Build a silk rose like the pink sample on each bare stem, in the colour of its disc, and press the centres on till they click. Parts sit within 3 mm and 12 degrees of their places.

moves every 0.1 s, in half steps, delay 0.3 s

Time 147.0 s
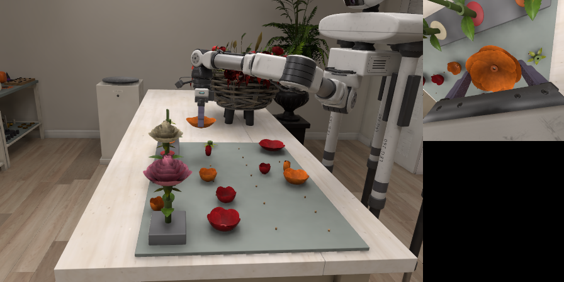C520 R490581540499599485507515599101e561529490

R429454557499534502500e451494578
R423464551499532502500e454500580
R425478542499530502500e458504578
R436498523499524502500e470512558
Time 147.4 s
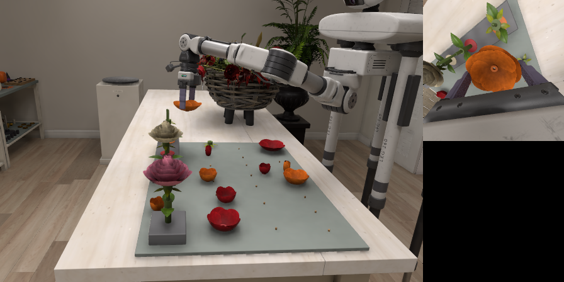C520 R475570553496599485532515594101e550527505

R452512505499518502500e482514534
R472522497500510503500
R490524497
R498516499500500500500
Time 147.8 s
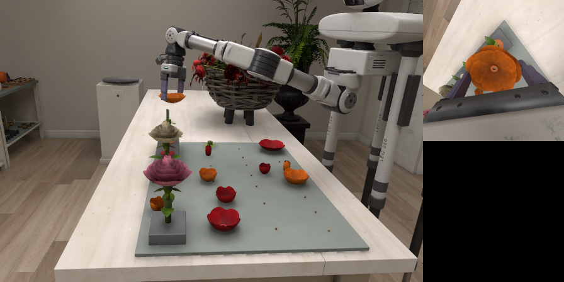C520 R464570557494599486546516588101e543529519

hold
hold
hold
R501504498
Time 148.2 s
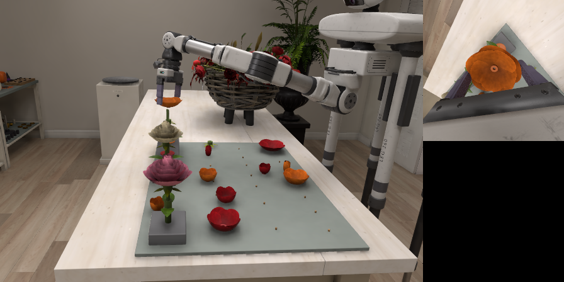C520 R462573557493599486547516587101e542531518

R500510500
R500512500
R500510500
R500510500
R500510500
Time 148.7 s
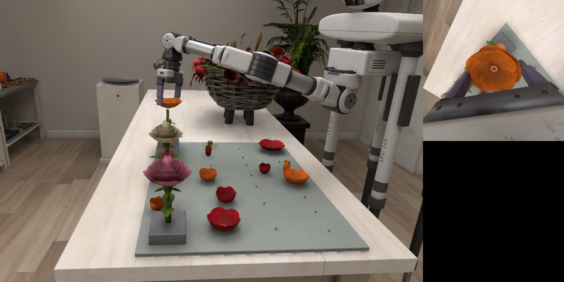C520 R462574557493599486547516587101e542531518

R500516500
R500522500
R500526500
R501524498
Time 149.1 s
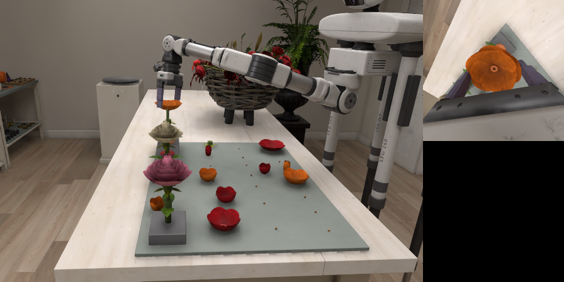C520 R462576557493599486547516587101e542533517

R501524498
R500524500
R499516502e501502498
R500508500
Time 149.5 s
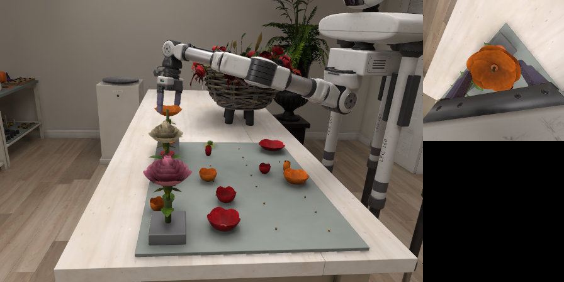C520 R462582557493599486547516587101e542536516

hold
hold
hold
R499500502500500500509
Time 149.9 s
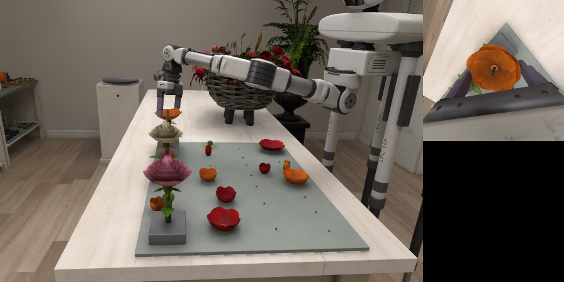C520 R462585557493599486547516587101e542536515

hold
hold
hold
hold
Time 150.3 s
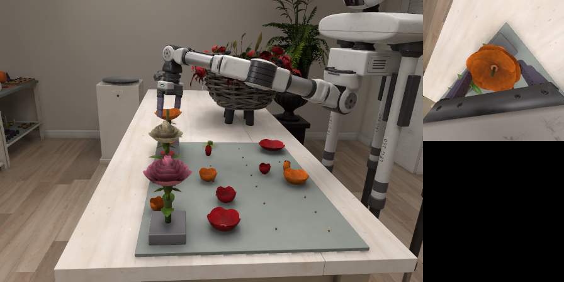C520 R462585557493599486547516587101e542536516

hold
hold
hold
R502482501
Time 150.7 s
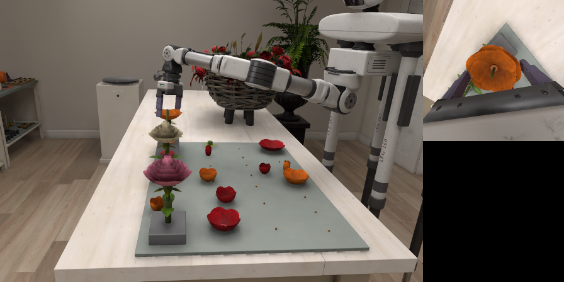C520 R462585557493599486547516587110e542536516

R505462504
R509448504
R519446501501500498481
R542456483503500500500e527470463
R566470464503502500500e543470430
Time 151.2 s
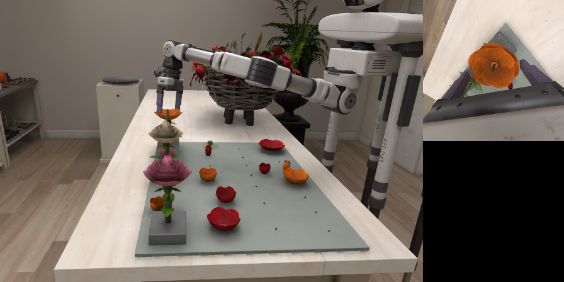C520 R464576558493599486547516587110e542533516

R582486448504502498500e555480411
R590498444e563490407
R594508442502500497500e569498409
R595512441504500495500e572502414
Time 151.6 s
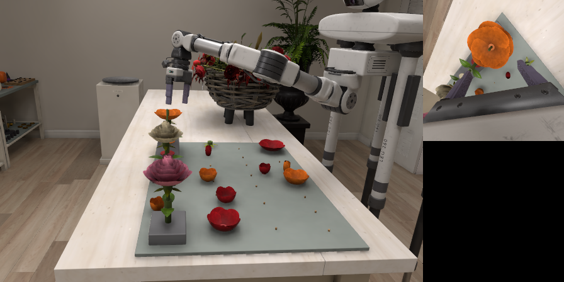C520 R478571549493599488548514587091e551528504

R594514439e576506419
R591518440505500496500e580510424
R591522440e583516430
R591524440502502497500e589514436
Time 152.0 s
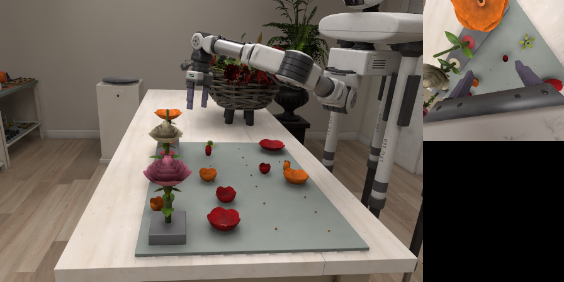C520 R496573539494599490548512587091e566527485

R592524441502502497500
R591524440505500496500
R591526440505500496500
R588528440e602530458
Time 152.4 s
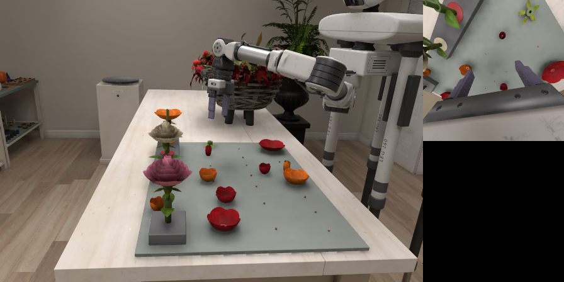C520 R518578525495600493549509587091e585531471

R588530440502502497500e606528466
R588530440e608532474
R587532442502500497500e614538479
R587534442502500497500e614540489
